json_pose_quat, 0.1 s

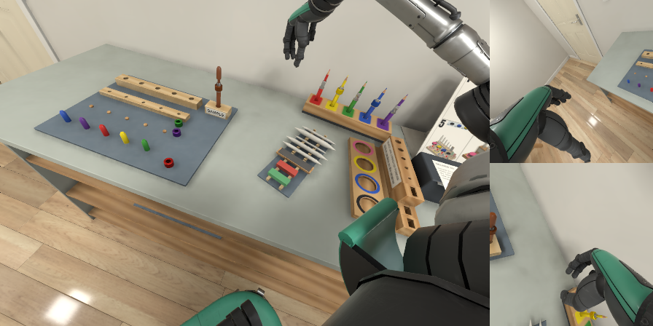R 557 -475 1011, -5 -13 -99, 95 -33 0, 31, tips 15 24 124, 24 70 125, 6 70 125, -10 40 66, -22 39 60. L 484 288 1289, 0 0 -100, -95 -30 0, 96, tips 15 12 123, 21 -106 124, 4 -106 125, -13 -107 122, -28 -104 102. Base. Head -32 39. Camera 165 -46 1209, 50 -42 -76, -52 -84 12
{"right": {"position": [0.557, -0.475, 1.011], "rotation": [0.039, 0.812, 0.579, -0.057], "gripper": 0.031, "thumb": [0.015, 0.024, 0.124], "index": [0.024, 0.070, 0.125], "middle": [0.006, 0.070, 0.125], "ring": [-0.010, 0.040, 0.066], "little": [-0.022, 0.039, 0.060]}, "left": {"position": [0.484, 0.288, 1.289], "rotation": [0.000, -0.806, 0.592, 0.000], "gripper": 0.096, "thumb": [0.015, 0.012, 0.123], "index": [0.021, -0.106, 0.124], "middle": [0.004, -0.106, 0.125], "ring": [-0.013, -0.107, 0.122], "little": [-0.028, -0.104, 0.102]}, "base": [0.000, 0.000, 0.000], "head": [-0.566, 0.682]}

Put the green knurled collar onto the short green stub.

{"right": {"position": [0.574, -0.422, 1.011], "rotation": [0.043, 0.767, 0.638, -0.055], "little": [-0.021, 0.039, 0.060]}, "left": {"position": [0.485, 0.287, 1.289]}, "head": [-0.566, 0.681]}
